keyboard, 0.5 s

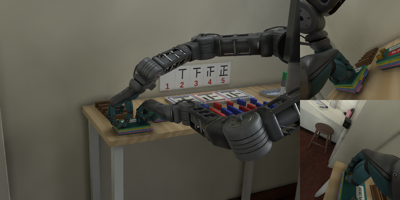R -99 501 1282, -1 100 -1, -99 -1 -15, 7, tips 16 35 123, 23 54 123, 6 61 125, -10 40 63. L -24 505 1332, -58 74 34, 63 67 -38, 0, tips 15 -49 122, 25 -50 126, 7 -51 126, -10 -41 62. Base. Camera 541, 0 30 95, 100 -2 0

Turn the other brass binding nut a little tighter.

R> f3 e47 l1 x7 thumb -2 -6 4 index 0 1 1 middle 0 -1 1 ring 0 1 -5
